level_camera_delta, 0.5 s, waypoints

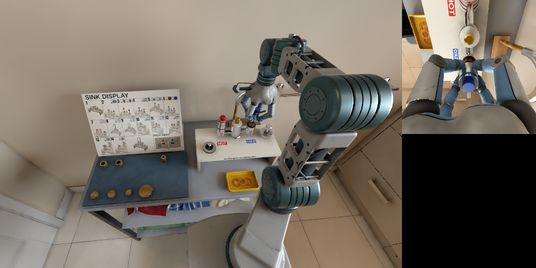R 219 495 515, 0 100 0, 64 0 76, 29, tips 0 -24 156, 24 0 157, 0 25 157, -25 0 156. Base. Head -5 50. Camera 723, 0 77 64, 100 0 0

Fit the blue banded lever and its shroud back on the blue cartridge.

R502513502501500500485t500518491i473500485m500473485r527500485 B500500500
